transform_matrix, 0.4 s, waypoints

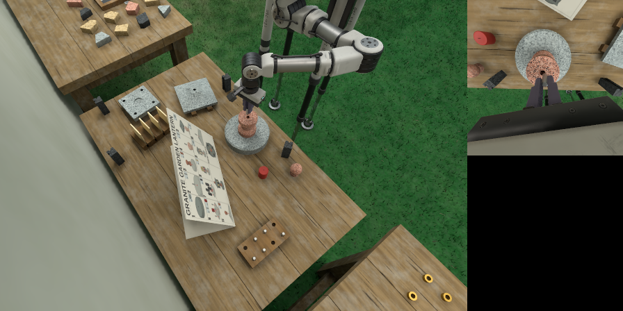R 589 77 194, 0 -1 -100, 1 -100 1, 11. Base. Camera 1134 437 1042, -36 -29 -89, -62 78 0
matrix: 1.000 0.012 0.005 0.589 0.012 -1.000 -0.008 0.077 0.005 0.008 -1.000 0.194; gripper: 0.011
base: 0.000 0.000 0.000

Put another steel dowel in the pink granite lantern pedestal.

matrix: 1.000 0.012 -0.002 0.589 0.012 -1.000 -0.007 0.081 -0.002 0.007 -1.000 0.187; gripper: 0.000
